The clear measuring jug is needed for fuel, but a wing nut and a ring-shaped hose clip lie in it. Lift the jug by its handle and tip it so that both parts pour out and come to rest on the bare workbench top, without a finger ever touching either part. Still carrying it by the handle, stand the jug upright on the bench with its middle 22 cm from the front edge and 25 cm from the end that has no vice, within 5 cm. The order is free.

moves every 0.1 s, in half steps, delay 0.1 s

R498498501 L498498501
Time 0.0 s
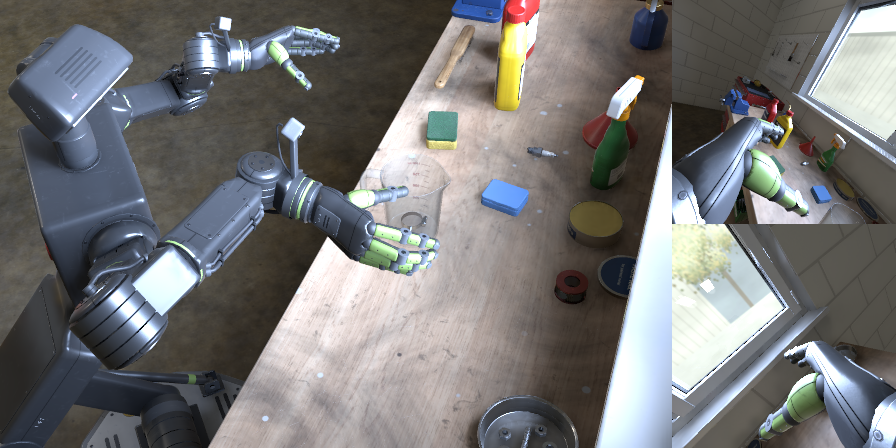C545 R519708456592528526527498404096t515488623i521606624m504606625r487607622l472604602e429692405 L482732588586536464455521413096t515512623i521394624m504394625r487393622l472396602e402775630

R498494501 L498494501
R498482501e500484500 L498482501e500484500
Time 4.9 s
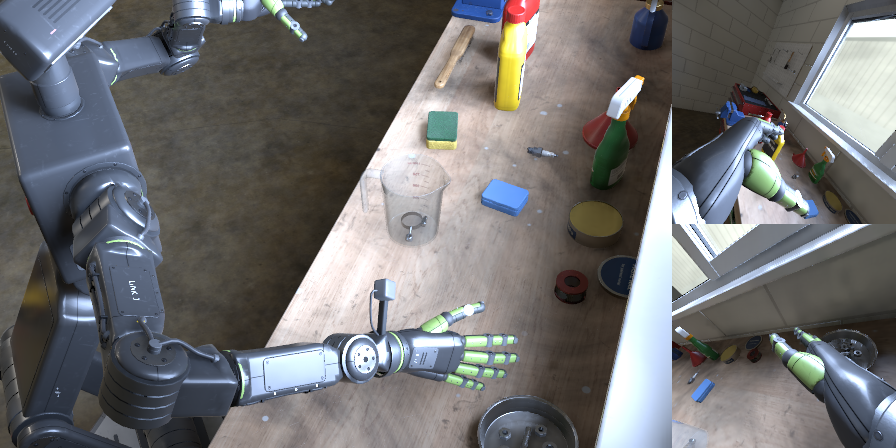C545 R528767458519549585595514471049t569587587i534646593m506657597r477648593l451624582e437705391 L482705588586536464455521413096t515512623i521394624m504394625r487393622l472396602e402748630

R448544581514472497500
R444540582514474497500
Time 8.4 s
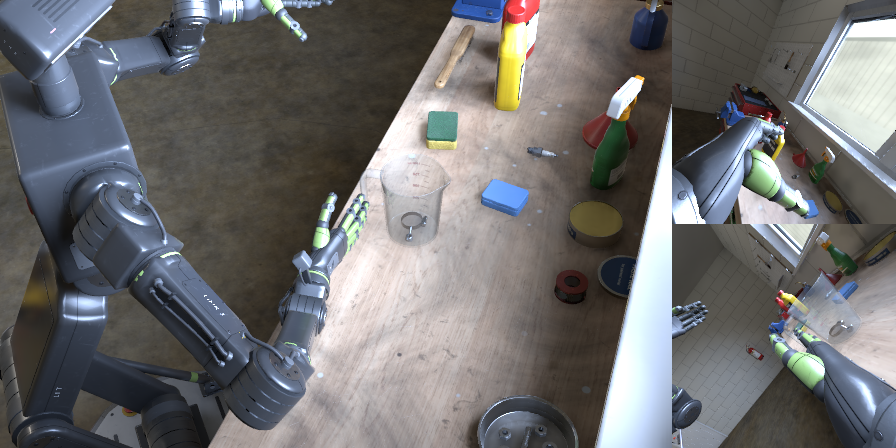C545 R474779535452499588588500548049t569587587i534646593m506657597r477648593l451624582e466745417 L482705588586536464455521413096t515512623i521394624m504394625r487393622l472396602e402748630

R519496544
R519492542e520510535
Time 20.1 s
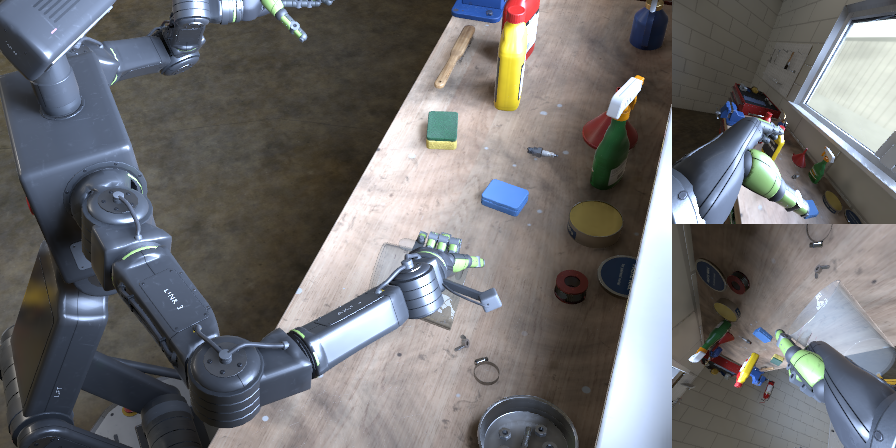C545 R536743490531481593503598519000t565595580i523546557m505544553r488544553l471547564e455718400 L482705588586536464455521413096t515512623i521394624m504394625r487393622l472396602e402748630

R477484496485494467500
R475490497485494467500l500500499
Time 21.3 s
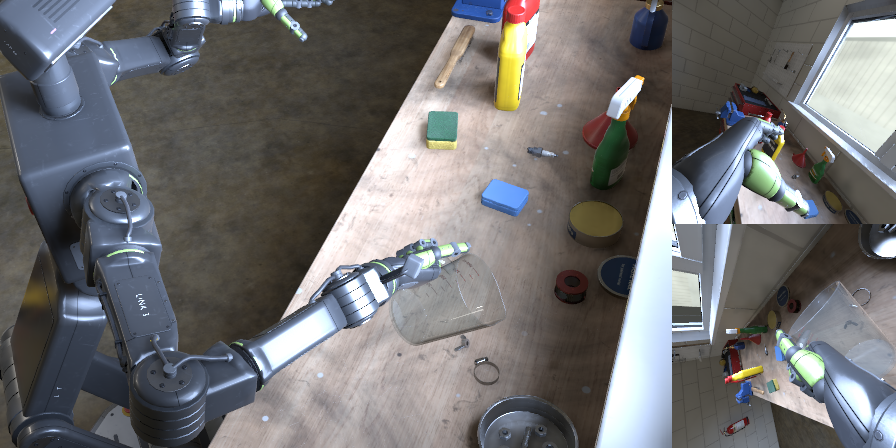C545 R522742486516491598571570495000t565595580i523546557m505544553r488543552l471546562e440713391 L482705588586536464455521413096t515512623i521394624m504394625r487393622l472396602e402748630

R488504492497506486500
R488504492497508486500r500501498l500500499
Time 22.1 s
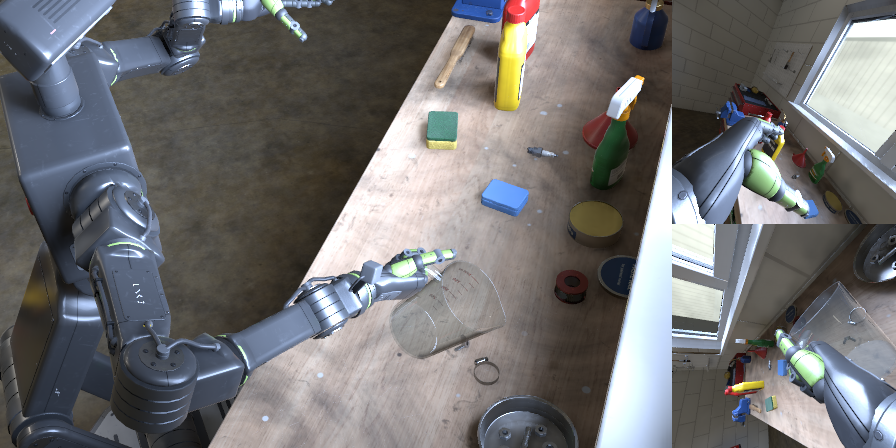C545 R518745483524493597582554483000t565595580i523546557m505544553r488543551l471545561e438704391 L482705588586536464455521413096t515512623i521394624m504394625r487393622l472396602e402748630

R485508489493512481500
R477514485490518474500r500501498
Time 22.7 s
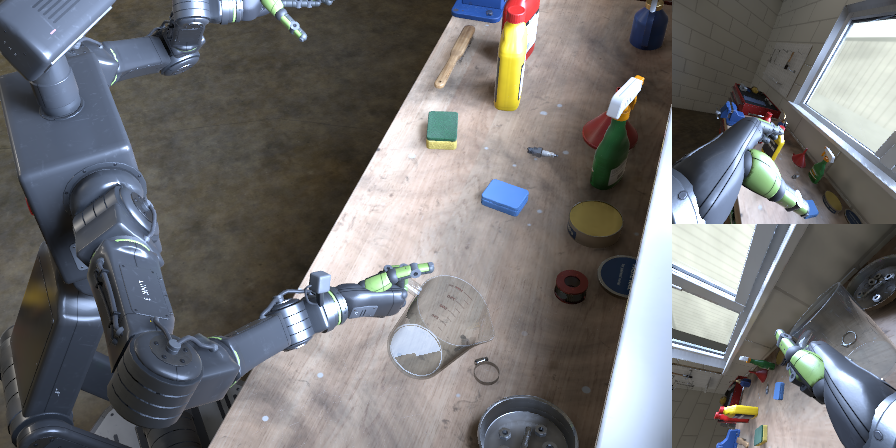C545 R512750477542495591588527461000t565595580i523546557m505544553r487543550l471544560e439704392 L482705588586536464455521413096t515512623i521394624m504394625r487393622l472396602e402748630

R466524473487524477500
R462528468486526480500
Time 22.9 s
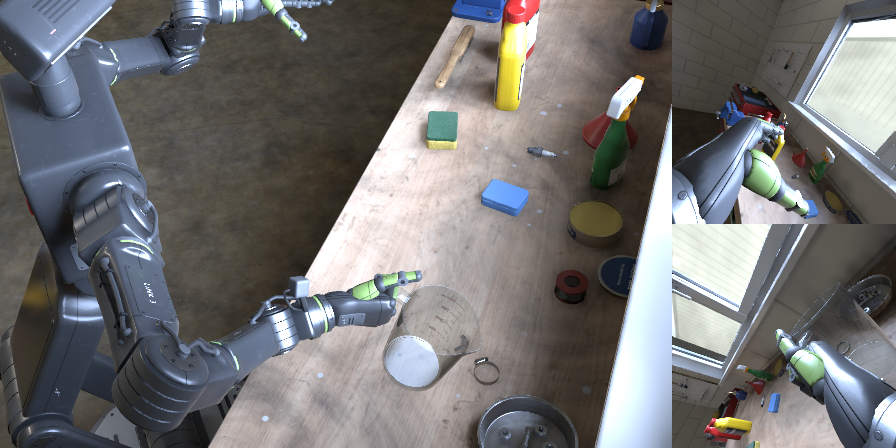C545 R509753474549496587586518452000t565595580i523546557m505544553r487542549l471544559e441706392 L482705588586536464455521413096t515512623i521394624m504394625r487393622l472396602e402748630

R456530464486530482500r500501498l500500499
R452532459487532484500
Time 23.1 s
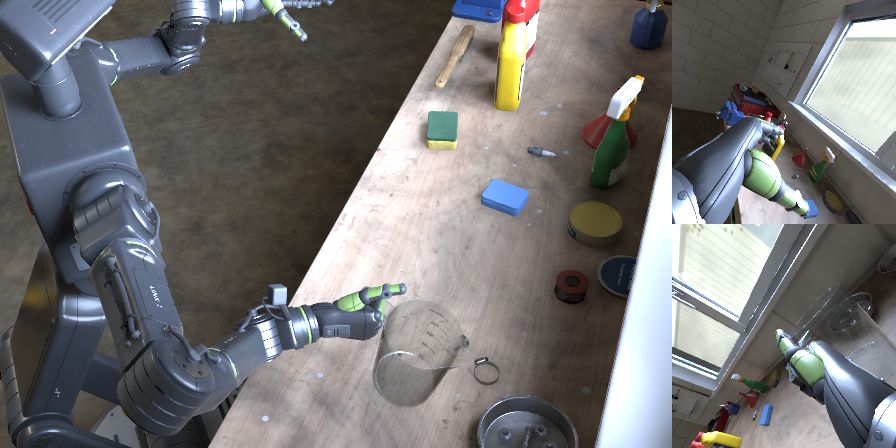C545 R505756469559497581581509442000t565595580i523546557m505544553r488542549l471544559e442710392 L482705588586536464455521413096t515512623i521394624m504394625r487393622l472396602e402748630

R451536457486532486500
R453536458486530486500l500500499
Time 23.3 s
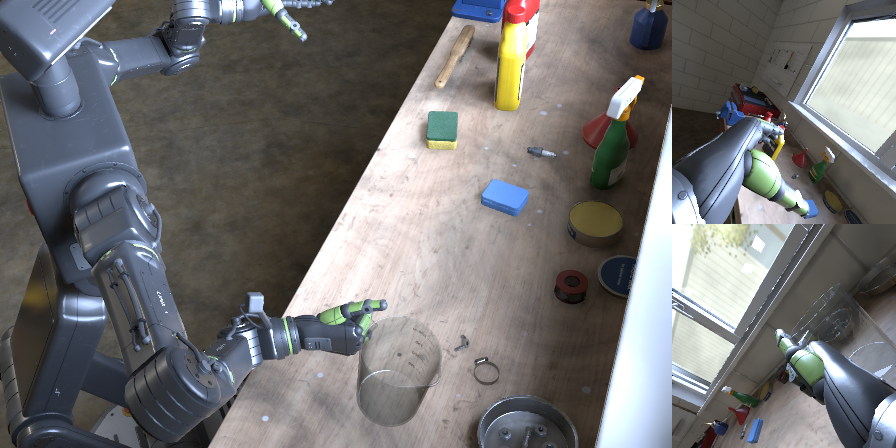C545 R500761464568498573573502432000t565595580i523546557m505544553r488542549l471543559e443714393 L482705588586536464455521413096t515512623i521394624m504394625r487393622l472396602e402748630

R461538466489524489500r500501498
R468542474491518493500
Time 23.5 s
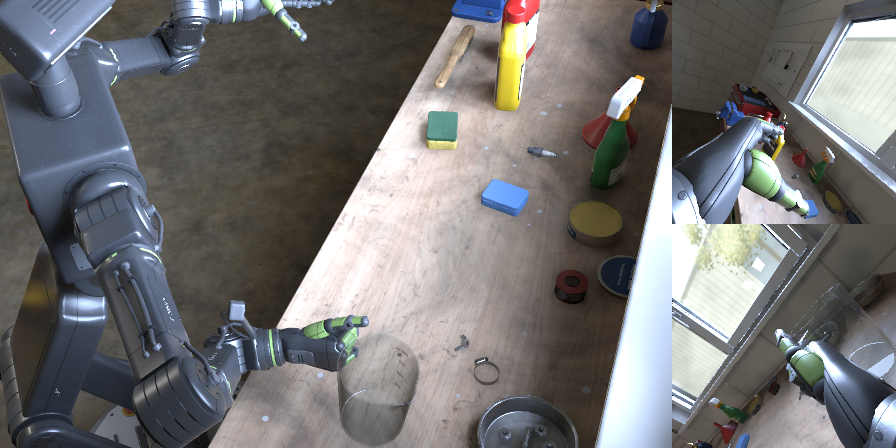C545 R496765460575498567567496425000t565595580i523546557m505544553r488542548l471543558e444720393 L482705588586536464455521413096t515512623i521394624m504394625r487393622l472396602e402748630

R481540484493512494500l500500499
R491536493497506497500i500501498m500501498
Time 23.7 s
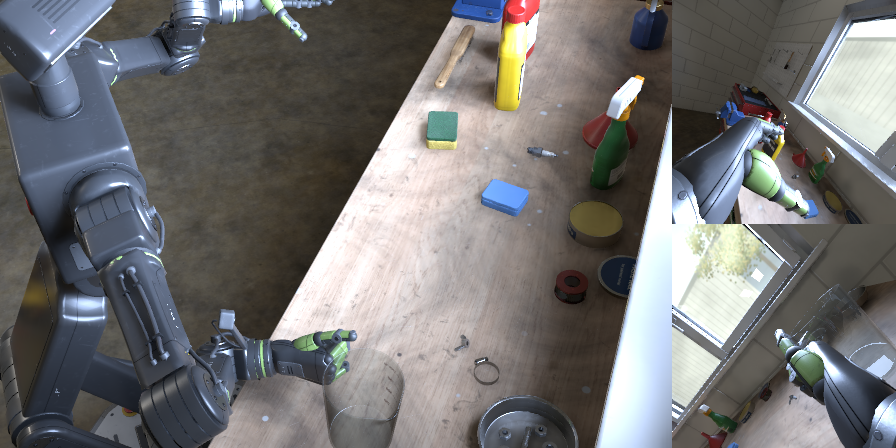C545 R494770457578498563563493422000t565595580i523546557m505544553r488542548l471543558e444725394 L482705588586536464455521413096t515512623i521394624m504394625r487393622l472396602e402748630

R495528498i500499506m500498507r500498507l500499504
R496516500i499505528m500503532r501501531l499508521
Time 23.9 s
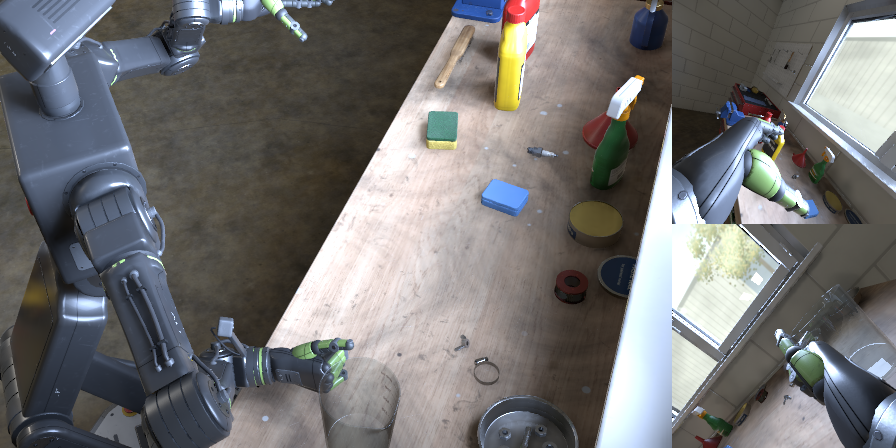C545 R493773457578498562562493422000t565595580i523546557m505543553r488542549l471542559e444728394 L482705588586536464455521413096t515512623i521394624m504394625r487393622l472396602e402748630

R491508504500494500500i500524544m500528554r500523552l498520530
R485502506501482502500i501534540m499542549r499534547l497525526
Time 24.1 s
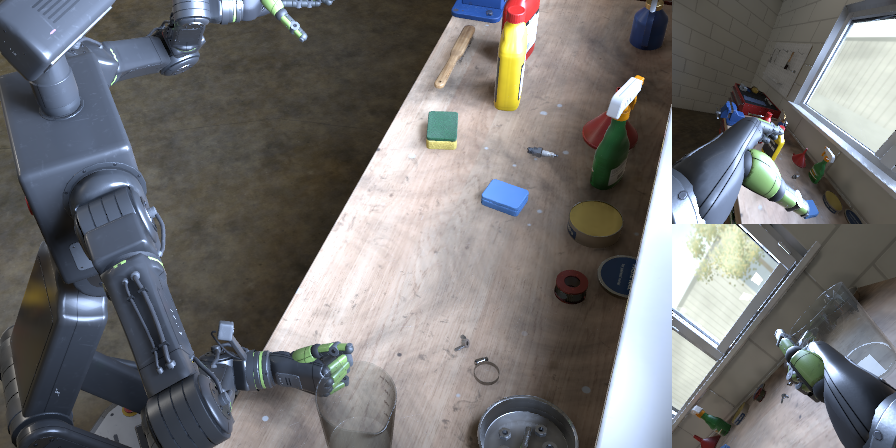C545 R493775457577498564563493423000t565595580i522549583m505545584r489541578l471549578e444729394 L482705588586536464455521413096t515512623i521394624m504394625r487393622l472396602e402748630

R481500507501476502500
R481500507500476500500m500519507l499509504
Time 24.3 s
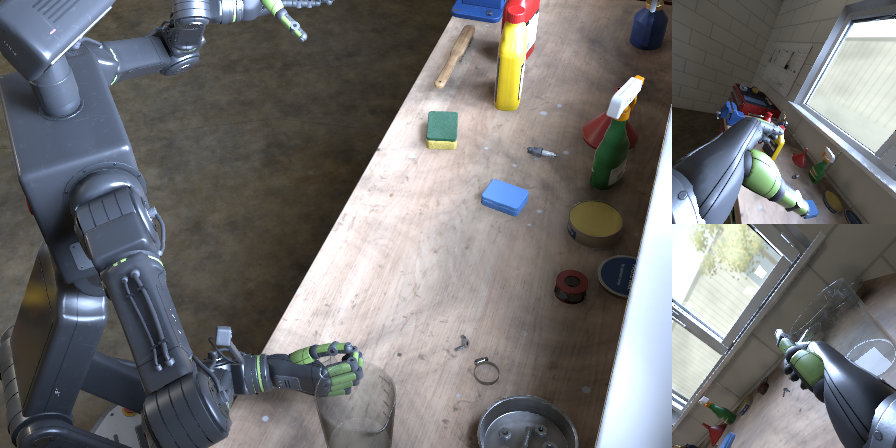C545 R491775458571498571570493429000t565595580i523574604m505578610r487569603l469565590e443726394 L482705588586536464455521413096t515512623i521394624m504394625r487393622l472396602e402748630

R479500506500476500500i500506501m500507501r499510503l499503501
R480498504501476502500
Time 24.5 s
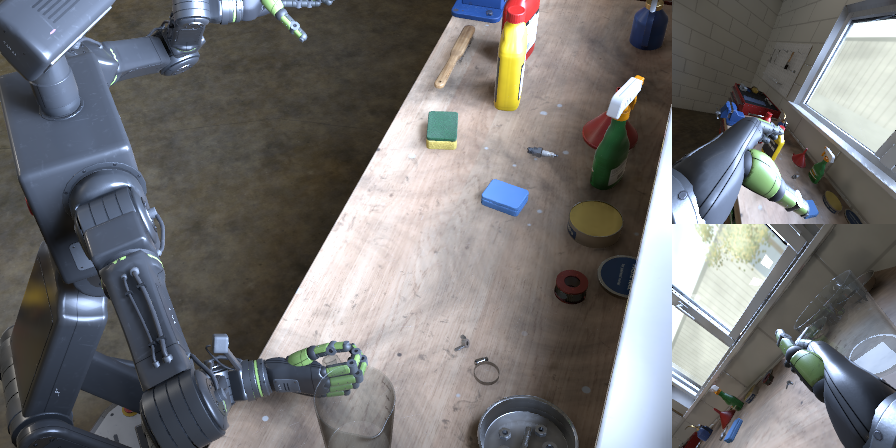C545 R488775459564498577577493436000t565596580i523579605m505583611r487574605l469568591e443723393 L482705588586536464455521413096t515512623i521394624m504394625r487393622l472396602e402748630

R480498504501476502500l500501500
R480498504501476502500
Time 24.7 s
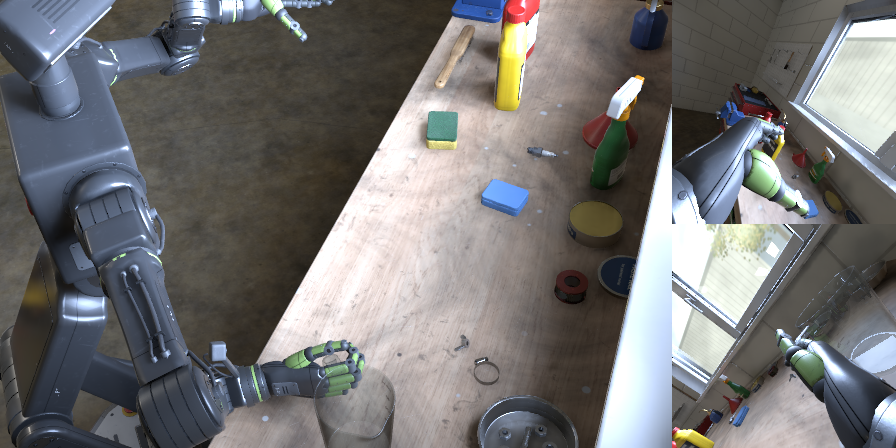C545 R486775460557498582582494443000t565596580i523580605m505584611r486578606l468568591e443720393 L482705588586536464455521413096t515512623i521394624m504394625r487393622l472396602e402748630

R479500502501476502500
R480500499500476500500
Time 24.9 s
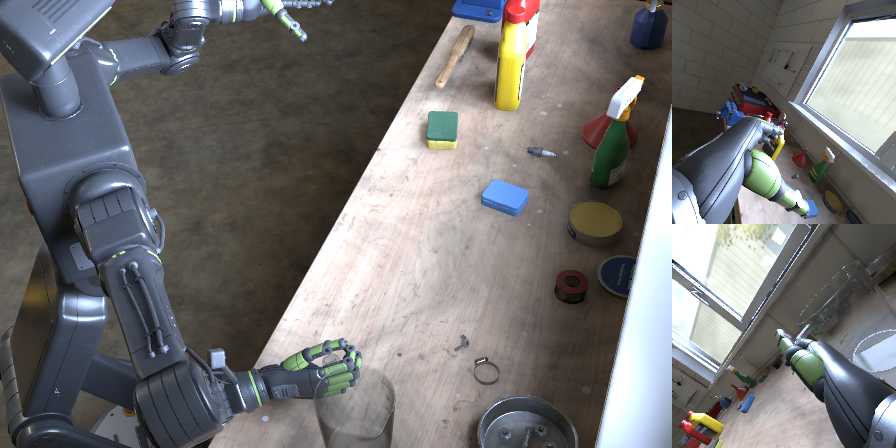C545 R484775460549498587587495451000t565596580i523580605m505584611r486578606l468569591e442718392 L482705588586536464455521413096t515512623i521394624m504394625r487393622l472396602e402748630

R482498498500476500500
R485498500501476502500
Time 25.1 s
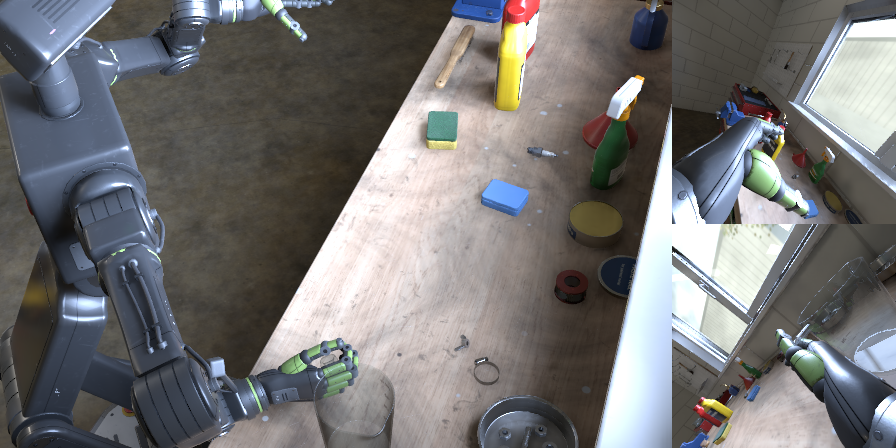C545 R482775460541498591591496459000t565596580i523580605m505584611r486578606l469569591e442716392 L482705588586536464455521413096t515512623i521394624m504394625r487393622l472396602e402748630

R487498499501476502500
R488498496501476502500
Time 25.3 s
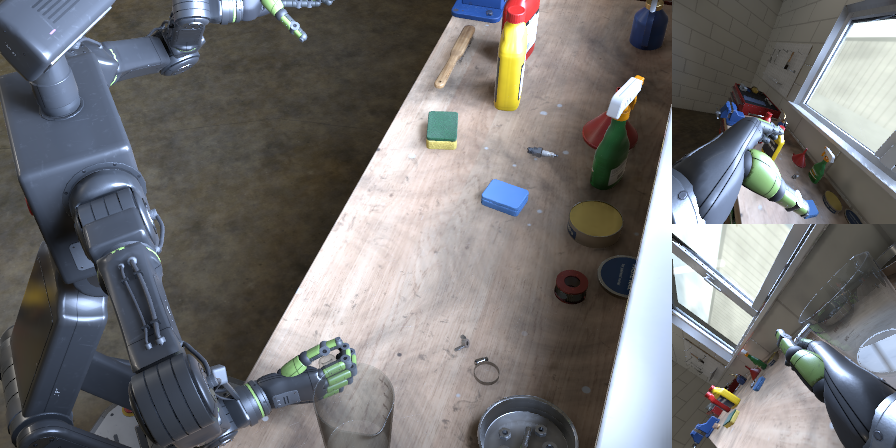C545 R480776460532498595595496468000t565596580i523580605m505584611r486578606l469569591e442713392 L482705588586536464455521413096t515512623i521394624m504394625r487393622l472396602e402748630

R488498496501476502500
R490498497500476500500
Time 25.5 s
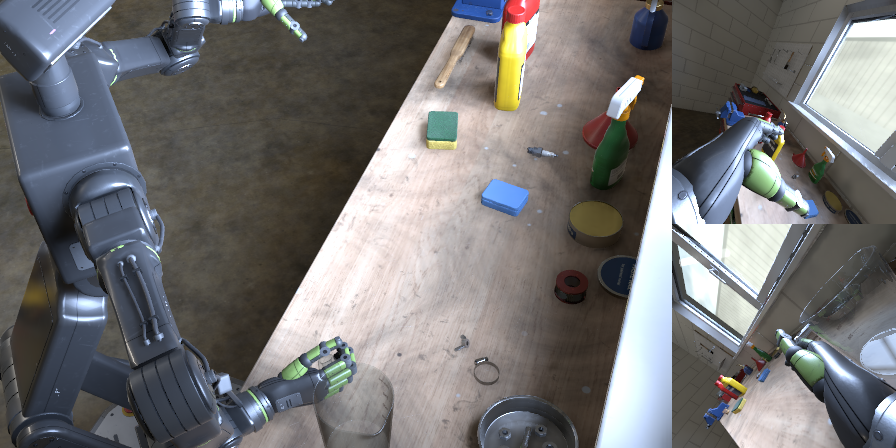C545 R479776459523498597597497477000t565596580i523580605m505584611r486578606l469569591e442712392 L482705588586536464455521413096t515512623i521394624m504394625r487393622l472396602e402748630

R493498498500484500500
hold
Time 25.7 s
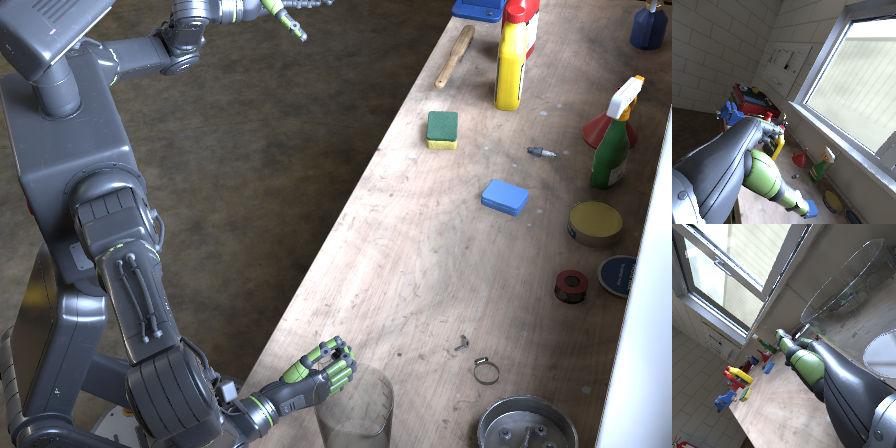C545 R478776459516498599599498484000t565596580i523580605m505584611r486578606l469569591e442711392 L482705588586536464455521413096t515512623i521394624m504394625r487393622l472396602e402748630

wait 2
Rt500500501i501506504m500502501
Rt502498502i503526509m500517508r500507504l499502502
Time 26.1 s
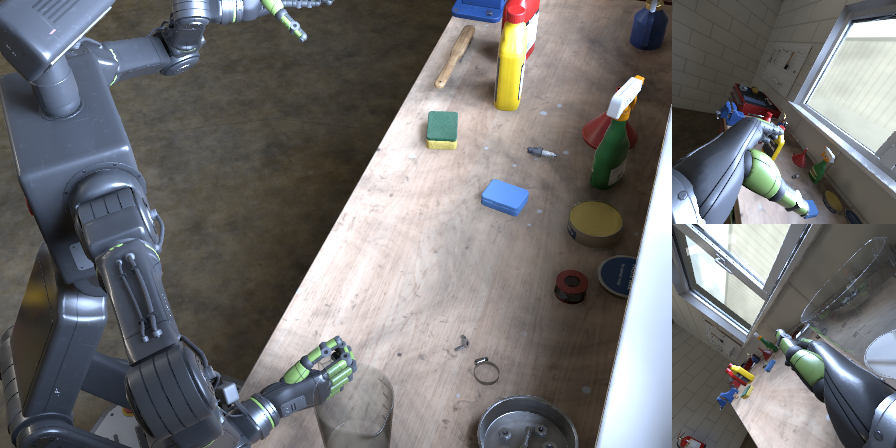C545 R478776459516498599599498484000t565596580i523580605m505584611r486578606l469569591e442711392 L482705588586536464455521413096t515512623i521394624m504394625r487393622l472396602e402748630

Rt503496503i507548502m500544506r497530509l496514507
Rt501496504i509553488m501561491r494552501l492536505
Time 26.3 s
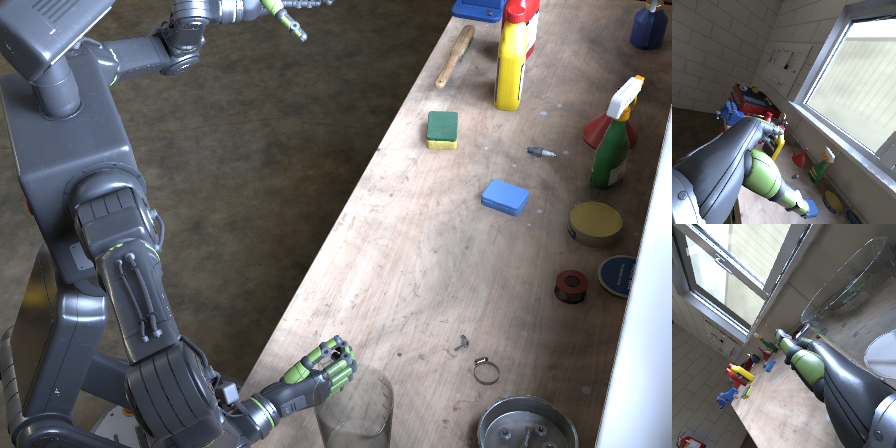C545 R478776459516498599599498484000t566594581i525597613m505595617r486583609l468570592e442711392 L482705588586536464455521413096t515512623i521394624m504394625r487393622l472396602e402748630

Rt503495504i508539480m501551481r492556486l485547493
Rt503496502r494537481l486538485
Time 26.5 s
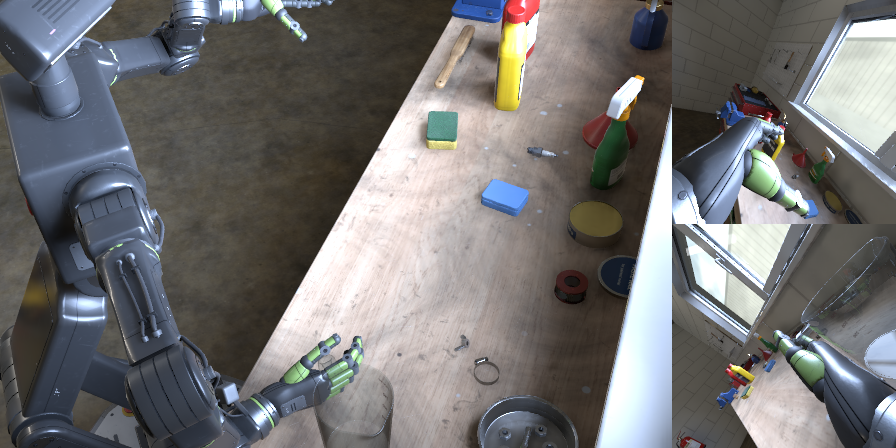C545 R478776459516498599599498484020t567592583i530627609m505628618r484609615l465585599e442711392 L482705588586536464455521413096t515512623i521394624m504394625r487393622l472396602e402748630

Rt502497502i502506493m500509492l491520485
Rt500498502m500504495r498506492
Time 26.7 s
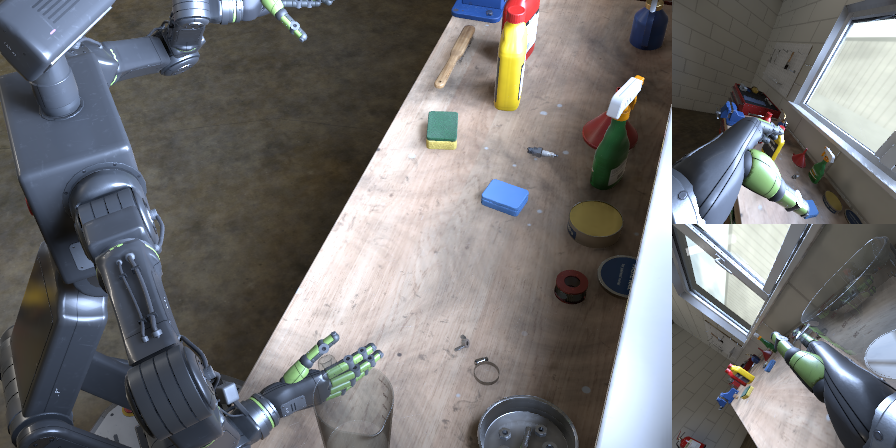C545 R478776459516498599599498484045t569589585i534645595m505654601r478644599l452620587e442711392 L482705588586536464455521413096t515512623i521394624m504394625r487393622l472396602e402748630

R496498501l499502497
R491498499
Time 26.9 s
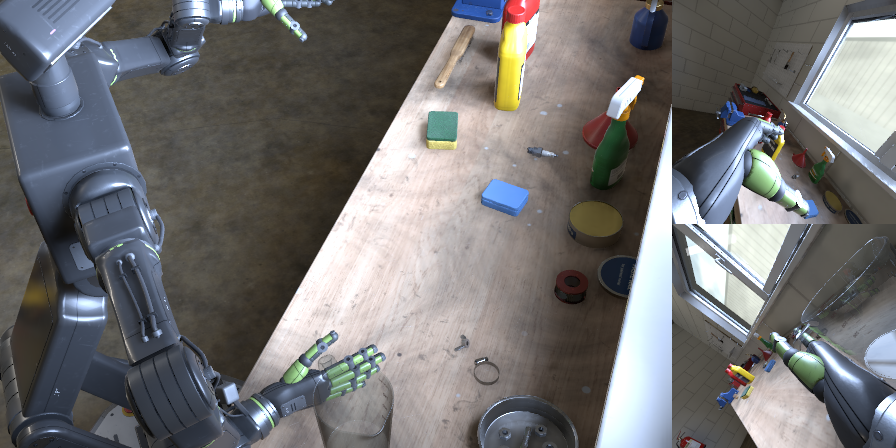C545 R478776459516498599599498484048t569588586i534646594m505656600r477646595l451623583e442711392 L482705588586536464455521413096t515512623i521394624m504394625r487393622l472396602e402748630

R483500496r500501499
R473504491
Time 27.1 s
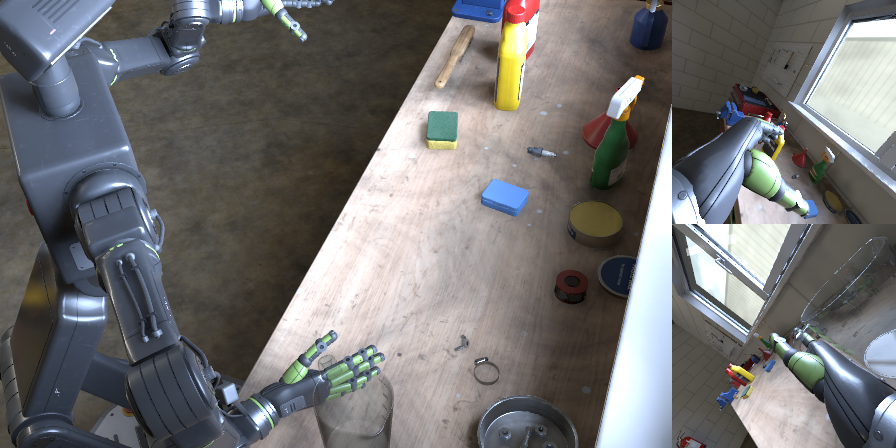C545 R477776458516498599599498484048t569588587i534646594m505655600r477648593l451623582e442711392 L482705588586536464455521413096t515512623i521394624m504394625r487393622l472396602e402748630

R464506484497498499500
R456508481
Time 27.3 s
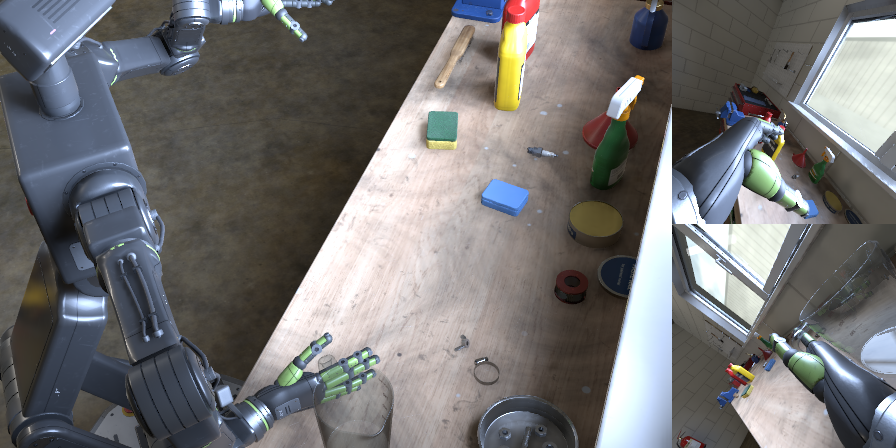C545 R474777457516498599599497484048t569588587i534646594m505655600r477648593l451623583e442711392 L482705588586536464455521413096t515512623i521394624m504394625r487393622l472396602e402748630

R451508479
R446506478
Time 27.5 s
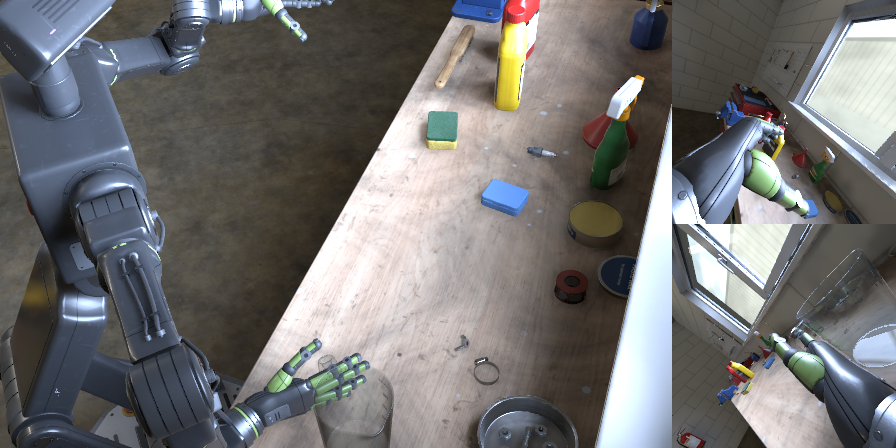C545 R470777455516499599599497484048t569588587i534646594m505655600r477648593l451623583e442711392 L482705588586536464455521413096t515512623i521394624m504394625r487393622l472396602e402748630

R443506475
R438502473
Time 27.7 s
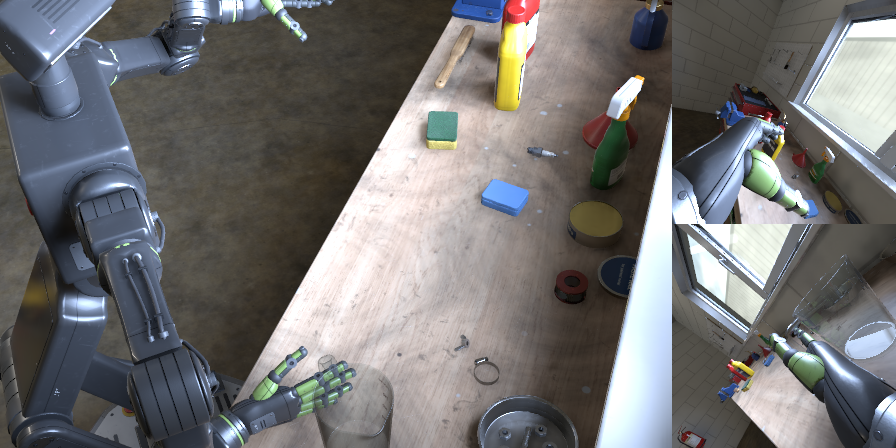C545 R463778452516499599599497484048t569588587i534646594m505655600r477648593l451623583e442712392 L482705588586536464455521413096t515512623i521394624m504394625r487393622l472396602e402748630

R433494471
R430486470
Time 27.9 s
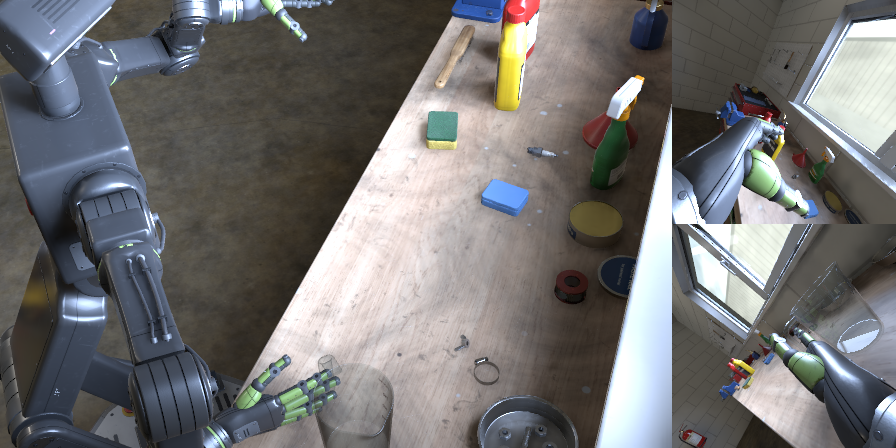C545 R456778448516499599599497484048t569588587i534646594m505655600r477648593l451623583e441713392 L482705588586536464455521413096t515512623i521394624m504394625r487393622l472396602e402748630

R432480469
R446480476
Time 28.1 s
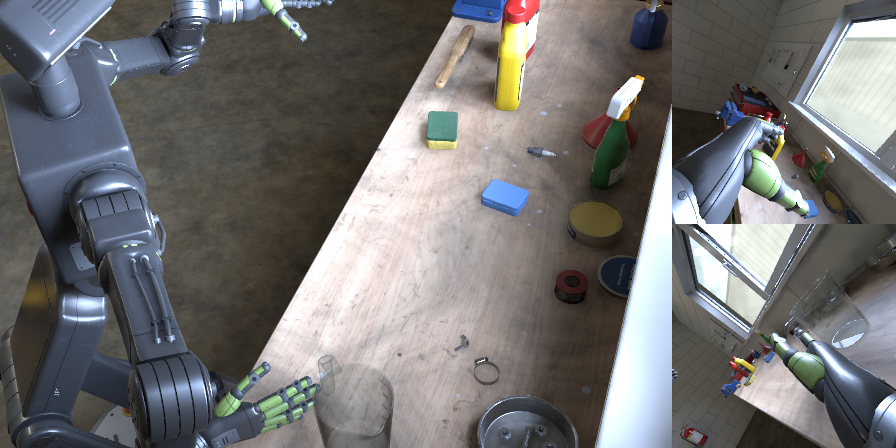C545 R448777445516499599599497484048t569588587i534646594m505655600r477648593l451623583e441713392 L482705588586536464455521413096t515512623i521394624m504394625r487393622l472396602e402748630

R462484485
R478490494
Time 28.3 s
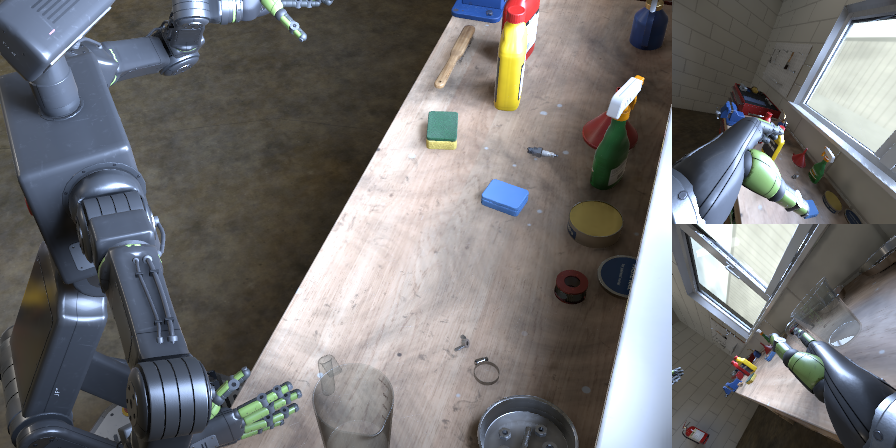C545 R443775442516499599599497484048t569588587i534646594m505655600r477648593l451623583e441713392 L482705588586536464455521413096t515512623i521394624m504394625r487393622l472396602e402748630

hold
hold
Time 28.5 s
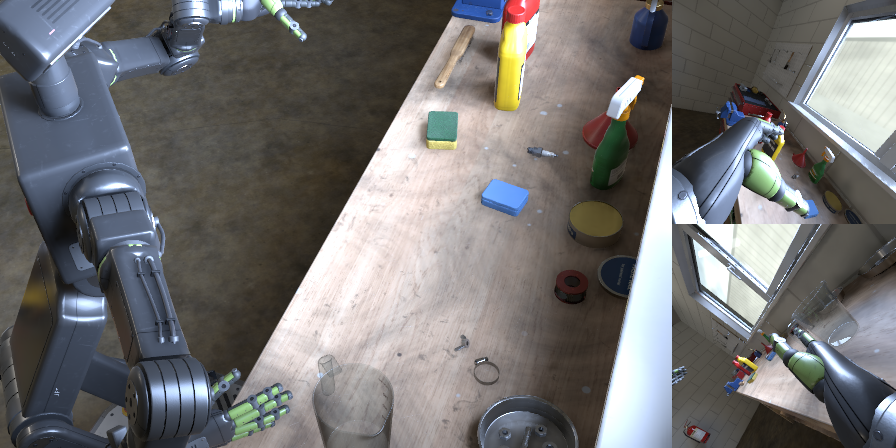C545 R441774441516499599599497484048t569588587i534646594m505655600r477648593l451623583e441713392 L482705588586536464455521413096t515512623i521394624m504394625r487393622l472396602e402748630

hold
hold
hold
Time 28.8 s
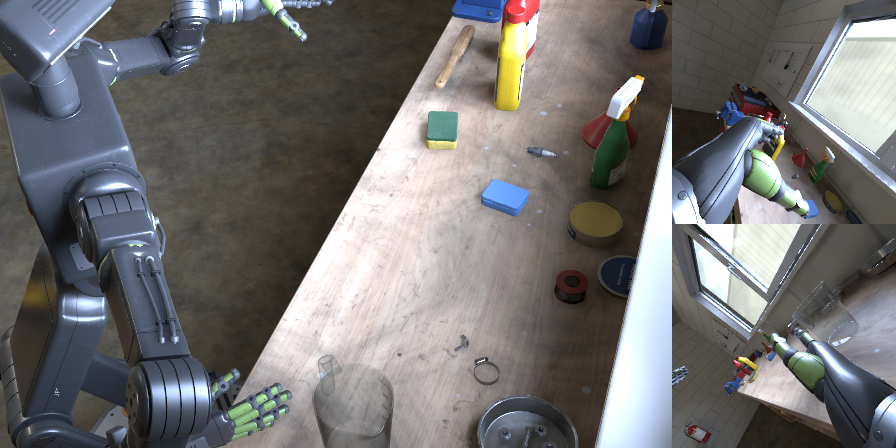C545 R441774442516498599599497484048t569588587i534646594m505655600r477648593l451623583e441713392 L482705588586536464455521413096t515512623i521394624m504394625r487393622l472396602e402748630

R499500503
hold
hold
